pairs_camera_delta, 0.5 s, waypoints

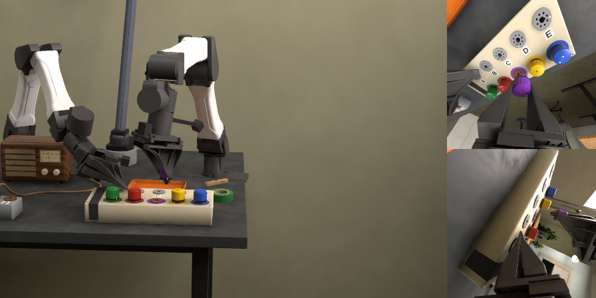R -245 94 1845, 62 58 -53, 59 -79 -17, 0. L -136 54 1766, -18 97 13, 65 22 -73, 30. Camera 618, 2 -97 -25

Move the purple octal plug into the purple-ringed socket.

R: position x=+0 y=-1 z=+0 rotation rx=+0.2 ry=+0.2 rz=+0.2 | L: position x=-20 y=+11 z=-12 rotation rx=-1.2 ry=+13.9 rz=+3.0 grip=-5
